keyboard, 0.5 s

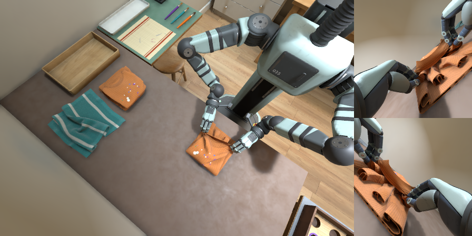R 199 801 257, -14 77 -63, -36 -63 -69, 0, tips 13 37 102, 17 48 105, 3 49 105, -10 44 102. L 320 801 174, -54 78 -31, 56 61 56, 0, tips 14 -38 102, 17 -48 105, 3 -46 105, -11 -43 102. Base. Camera 1616, 6 93 37, 100 -7 0

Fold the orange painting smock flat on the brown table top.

R> r1 w1 z13 thumb -3 -25 9 index 1 14 5 middle 0 7 3 ring 0 8 0 L> r1 z13 thumb -1 19 6 index 0 -11 4 middle 0 -8 2 ring 0 -8 0
